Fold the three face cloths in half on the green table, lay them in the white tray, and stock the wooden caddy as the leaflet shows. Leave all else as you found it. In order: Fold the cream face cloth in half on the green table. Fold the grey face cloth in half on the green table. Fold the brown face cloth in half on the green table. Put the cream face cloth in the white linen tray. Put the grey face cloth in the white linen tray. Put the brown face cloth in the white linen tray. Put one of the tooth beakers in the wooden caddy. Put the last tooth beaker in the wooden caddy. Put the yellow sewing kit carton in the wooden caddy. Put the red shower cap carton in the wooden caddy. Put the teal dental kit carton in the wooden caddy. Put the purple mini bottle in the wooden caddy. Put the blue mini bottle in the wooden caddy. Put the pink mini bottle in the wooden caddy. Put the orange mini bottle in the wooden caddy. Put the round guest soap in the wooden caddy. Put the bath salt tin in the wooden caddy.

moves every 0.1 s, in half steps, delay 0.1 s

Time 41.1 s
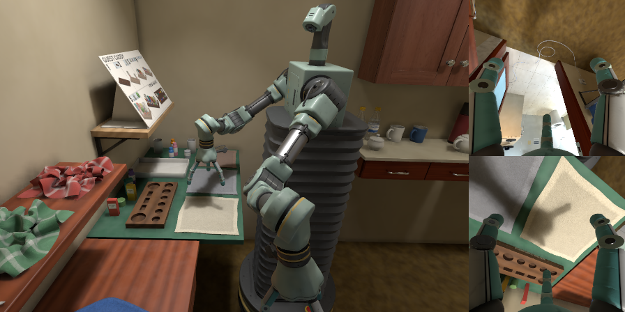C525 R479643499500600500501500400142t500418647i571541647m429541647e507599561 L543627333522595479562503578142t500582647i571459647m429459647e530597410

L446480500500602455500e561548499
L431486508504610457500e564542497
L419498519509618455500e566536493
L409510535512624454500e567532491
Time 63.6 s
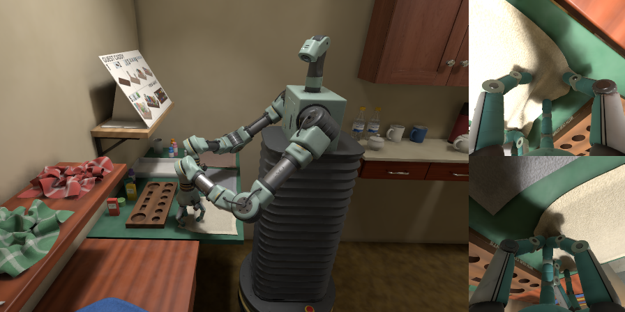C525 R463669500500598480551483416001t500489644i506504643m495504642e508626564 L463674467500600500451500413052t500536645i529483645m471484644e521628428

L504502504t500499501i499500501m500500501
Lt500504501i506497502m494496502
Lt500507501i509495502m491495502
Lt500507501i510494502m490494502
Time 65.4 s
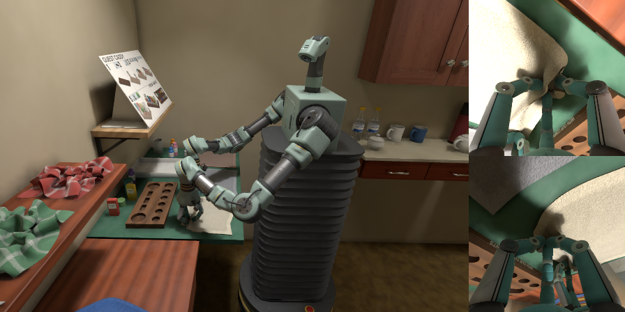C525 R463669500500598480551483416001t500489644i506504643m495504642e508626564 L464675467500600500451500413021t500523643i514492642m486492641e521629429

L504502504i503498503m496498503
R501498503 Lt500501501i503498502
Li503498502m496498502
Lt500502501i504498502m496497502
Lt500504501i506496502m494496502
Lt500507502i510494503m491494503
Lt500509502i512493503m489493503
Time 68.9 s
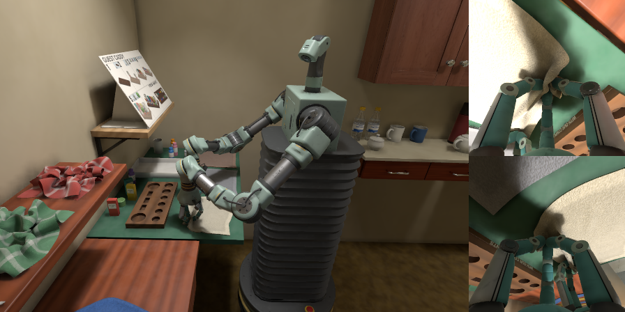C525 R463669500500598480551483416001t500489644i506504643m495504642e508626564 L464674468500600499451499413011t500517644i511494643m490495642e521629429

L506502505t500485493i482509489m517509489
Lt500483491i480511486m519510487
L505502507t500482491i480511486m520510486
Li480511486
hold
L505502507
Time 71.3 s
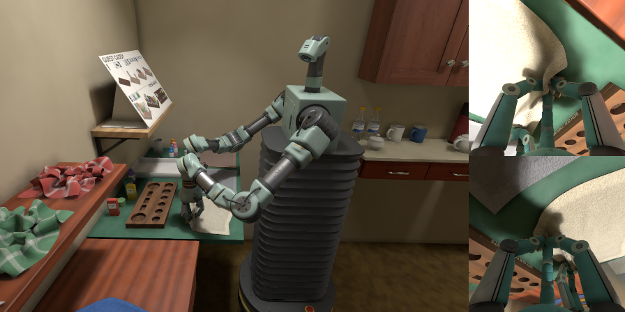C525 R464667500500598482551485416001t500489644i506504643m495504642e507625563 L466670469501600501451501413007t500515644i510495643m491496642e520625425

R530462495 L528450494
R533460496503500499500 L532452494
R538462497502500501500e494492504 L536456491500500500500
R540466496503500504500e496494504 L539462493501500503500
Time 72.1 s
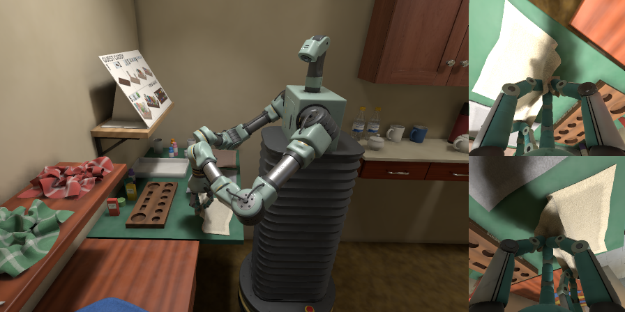C525 R476657498496599485552489415001t500489644i506504643m495504642e506623567 L477657466496600501451499413007t500514644i510495643m491496642e522617412

R546484498500502509500 L542484497500500509500e522502478
R537488498501500507500 L532486498501500507500e515500483
R522490500 L521490499
R511494501
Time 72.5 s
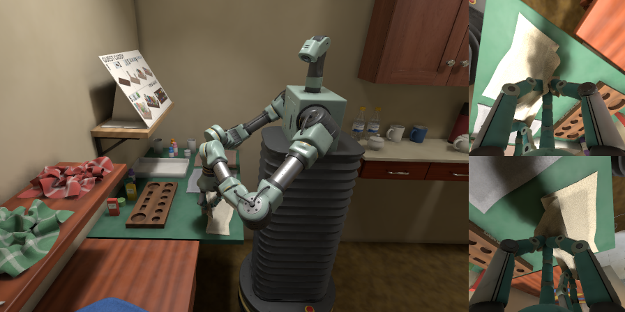C525 R482655497491598485552492415000t500489644i506504643m495504642e505623568 L483655465491600501451497413007t500514644i510495643m491496642e525617409

hold
L502498501
hold
hold
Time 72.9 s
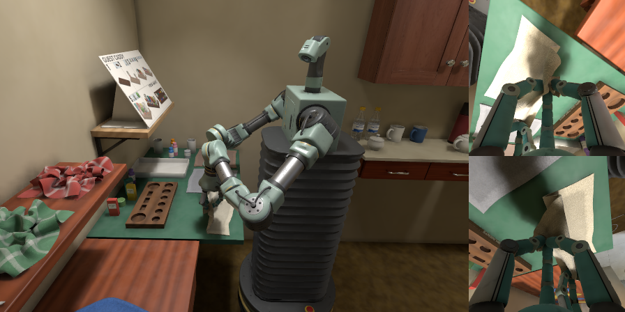C525 R483654497490598485552492415000t500489644i506504643m495504642e505623568 L484655465491600501451497413007t500514644i510495643m491496643e526617408

hold
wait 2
R492498503500502504500 L493498501501500503500
R479498501501502507500 L484498501501500507500
R463498502501502512500 L469500500503500513500
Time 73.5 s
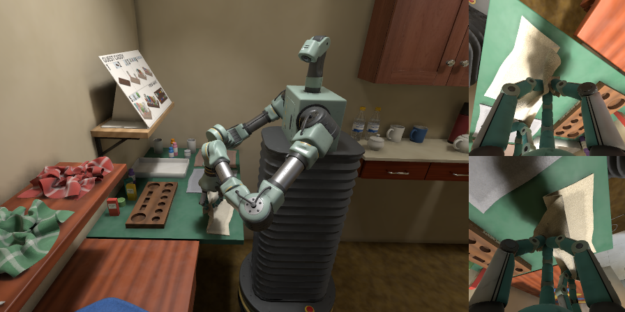C525 R483654497489598485552493415000t500489644i506504643m495504642e505623568 L483655465490599502451496413007t500514644i510495643m491496643e526618408

R451498500502502514500 L458502499504500515500
R444498501500502518500e510510480 L452502498504498518500
R440498499502502519500e511510479 L450504497505498521500m521511485e517544529
R441498502502500519500e510508480 L450502497505500521500e518546531
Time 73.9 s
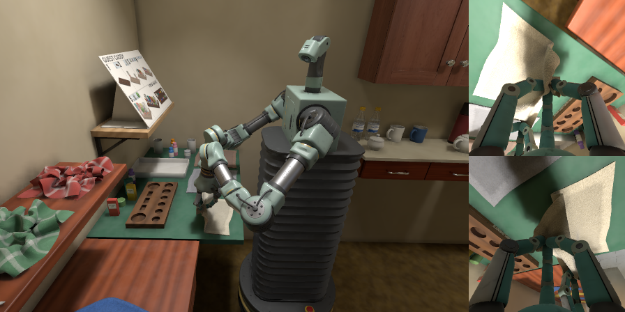C525 R474654497481597486551498414000t500489644i506504643m495504642e506624565 L476656464482598504452494412007t500515644i509495643m491496643e528623411

R442498500502502519500 L450504497505500521500
R442498500500502518500 L450502497504500520500
R440500499499502520500 L450504497504500520500
R439502501497500519500 L447504498504500518500
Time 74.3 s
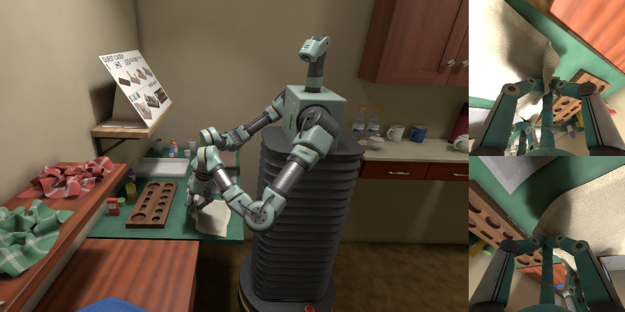C525 R464655496473595487551503414000t500489644i506503643m495504642e507624563 L468657464472596507453492412007t500515644i509495643m491496643e531628415

R441504502495500518500 L446504500504500518500
R440506503495500515500 L444504501504500518500e499524533
R440508503495500515500 L445504502503500517500e497522532
R440510503495500515500t500519489 L445506499504500515500e495518531
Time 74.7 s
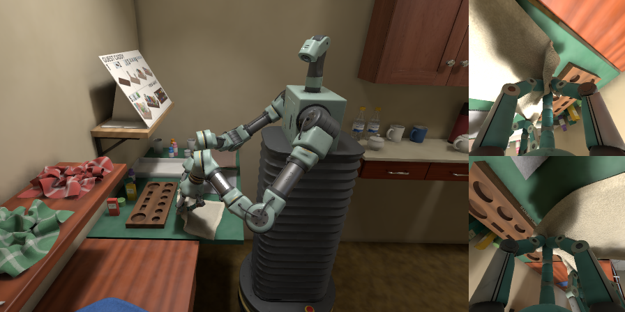C525 R454656496463592486550507414000t500488644i506503643m495504642e506624563 L458658463462592509453490412007t500515644i509495643m491496643e531632419

R443512503495500515500 L446508500502500514500e491510527
R444516501 L445512499503500513500
R447520503496500507500 L448516501
R457520501498500504500 L455516500
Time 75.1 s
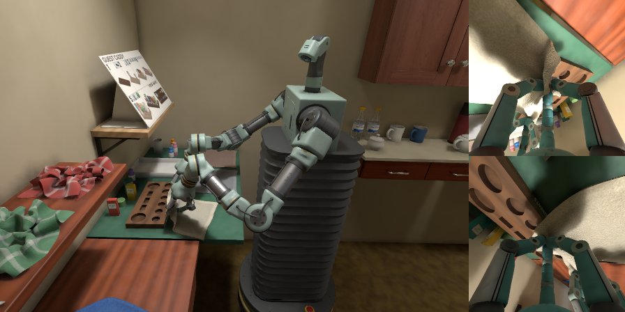C525 R443658496456588484549508413000t500489645i506504643m495504642e505622564 L448660463455589511454488412007t500515644i509495642m491496643e530634424

R468516502 L466512501
R481508502 L481508502
hold
hold
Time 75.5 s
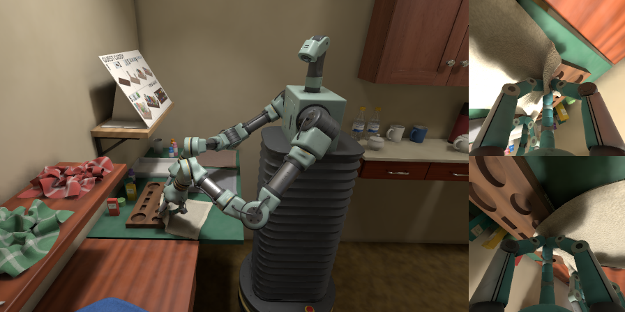C525 R436662496455588483549508413000t500489645i506504643m495504642e504620562 L441663463454588511454488412007t500515644i509495642m491496643e528634427

hold
hold
R513486502 L508488502
R521470502 L517476502501500498500
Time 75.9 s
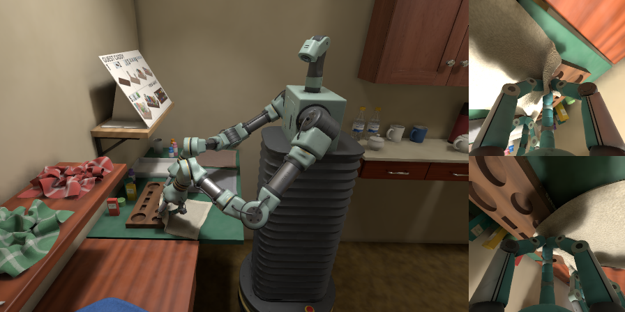C525 R436661496455588483549508413000t500489645i506504643m495504642e504620562 L441663463454588511454487412007t500515644i509495642m491496643e528634427

R535450502501500498500 L528460503502500496500
R546434503502500496500 L537450503501500494500
R552426504 L540444505501500494500
R553422502503500495500 L542444505502500492500e488480485
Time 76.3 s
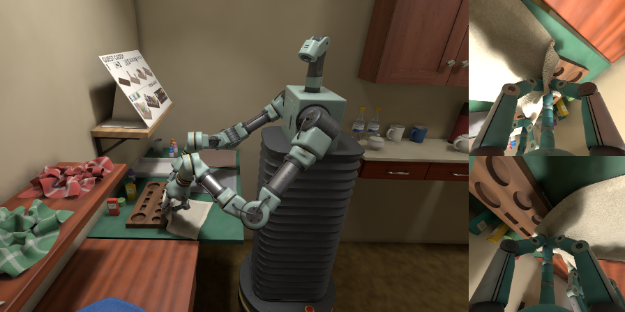C525 R442652496456588483549508413000t500489645i506504643m495504642e504620563 L446656463456589512454489412007t500515644i509495642m491496643e527632424

R552422504 L542444505502502492500e487476482
R553422502501500494500 L543444504502502492500e487472478
R557426502 L547442504501502489500e486462470
R562430502499498493500 L555444503501500489500
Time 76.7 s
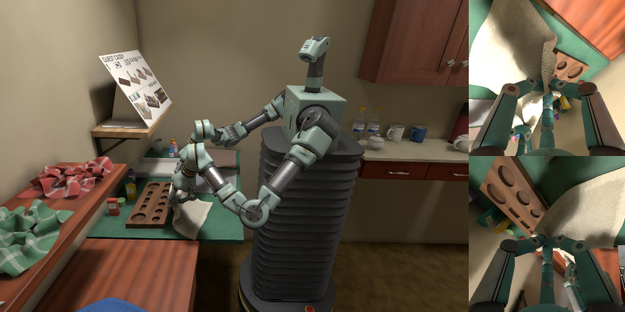C525 R450641496458589484550508413000t500489645i506504643m495504642e502618563 L452648464460591513453492412007t500515644i509495642m491496643e526629421

R566434502499498493500 L560444505502500487500
R568436503497498492500e470450519 L563448505502502487500
R570438504497500492500e461430529 L564448506503502486500
R569438506498500490500 L565448504501502485500
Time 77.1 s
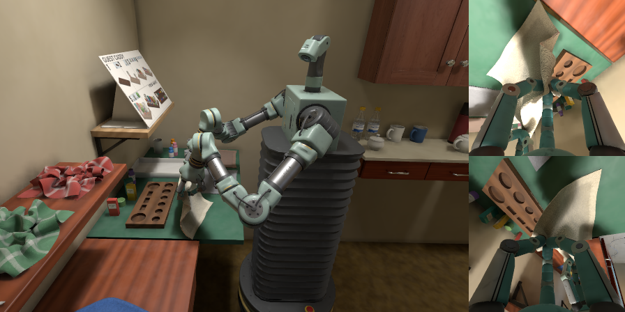C525 R461630496462591483551505414000t500489645i506504643m495504642e500613564 L462639464466593514452496412007t500514644i509495643m491496643e525620413

R572440505498500490500 L565448504501502485500
R572442505498498490500 L567450505501502485500
R577452503496498489500m518488485 L572458505503502486500
R580464505496498489500 L578470506502500483500
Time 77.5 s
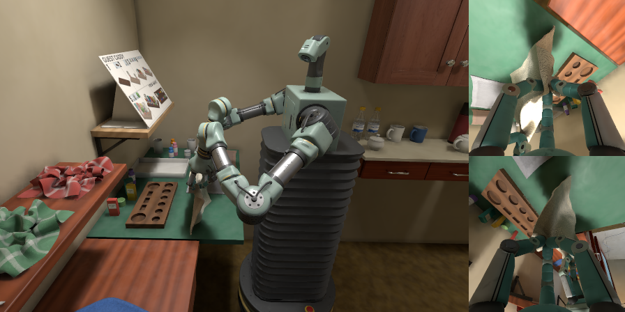C525 R474620496467592481551501414000t500489645i506504643m495504642e492596570 L475630464475596515451501413007t500514644i509495643m491496643e523606403

R585480505497498487500e489464508 L583484504502502483500i479512485e509466473
R589490505497498487500e494478504 L587492506500502482500e512474477
R589498505497498487500 L589498505500502482500e515482479
R590498503497498487500 L589498505499500484500
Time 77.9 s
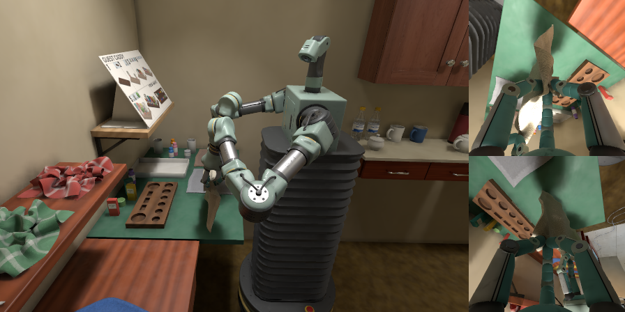C525 R489618497473594479552496415000t500489645i506504643m496504642e490590571 L489629465484598516451506413007t500514644i509495643m491496643e525600398

R589502505497498487500 L588502504499502484500
R582506506497498487500 L582506506499502484500
R560524505e504528500 L558524505500502487500
R530544504497500492500e514560503 L530544504500500491500
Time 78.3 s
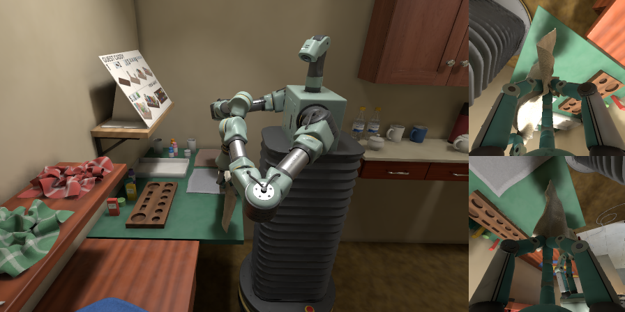C525 R502619497479595478552492415000t500489645i506504643m496504642e489587571 L502630465492599515451510413007t500514644i509495643m491496643e527598396

R495562502500500496500 L495560502
R469568500502500496500 L470566503497500496500
R450566502504500497500i479488484 L450566502496500498500e504564531
R441564502504500497500 L441564502496500500500e499562538
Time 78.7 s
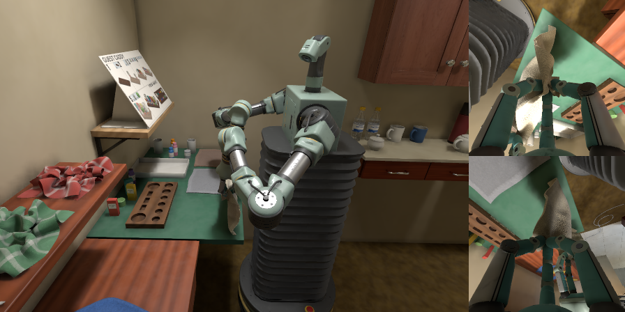C525 R500630497482596478552490415000t500489645i506504643m496504642e493601572 L500641465496599514451511413007t500514644i510495643m491496643e530607398

R437560500504500497500 L439562501495500502500e497562541
R437560500504500497500 L439560501495500502500e495554542
R438560498504500497500 L439560501495500502500e493552546
R437560500504500497500 L437560500495500502500e494550548
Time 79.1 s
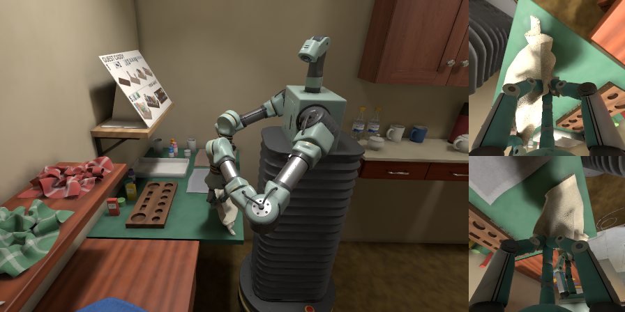C525 R489641497485597481552491415000t500489645i506504643m496504642e499613572 L489652465496599512451508413007t500514644i510495643m491496643e530616404

R437560500504500497500 L437560500493500501500e492550552
R438560503504500497500 L436558502
R439560501504500497500 L441558502494500499500
R439560501505500498500e529536465 L444556501
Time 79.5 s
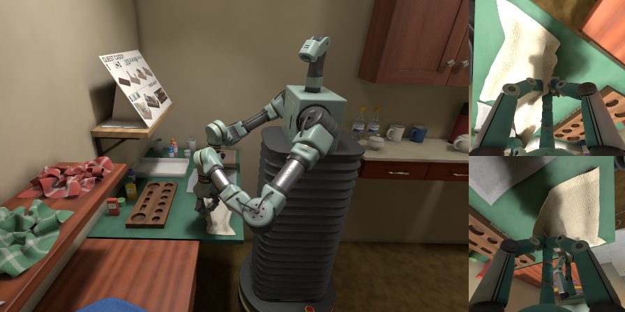C525 R479651496487598483552492415000t500489645i506504643m496504642e503620569 L479662465496600509451506413007t500514644i509495643m491496643e529622411

R439562501507500495500e522524460 L457546501494500499500
R442564500509500491500e514512454 L472534502492500498500
R442564500509500487500 L485520504490500497500
R445562499510500485500 L491514504490498497500
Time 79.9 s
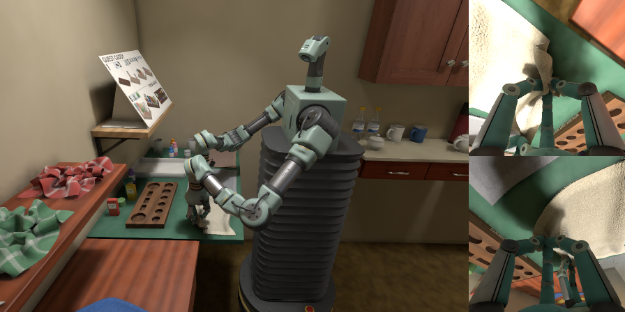C525 R467664496493599488552493415000t500489645i506504643m496504642e507624561 L472670465498600505451503413007t500514644i509495643m491496643e526628419

R453552499509500487500 L494510504490498497500
R466540501507500490500 L497508501
R481522502504500496500
R492508503
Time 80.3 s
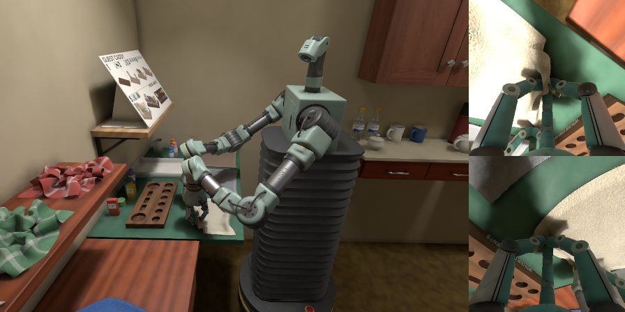C525 R460672496500600492551493414000t500489645i506504643m496504642e506621554 L470672465499600501452500412007t500514644i510495643m491496642e525628421

L503498504498500499500
hold
hold
hold
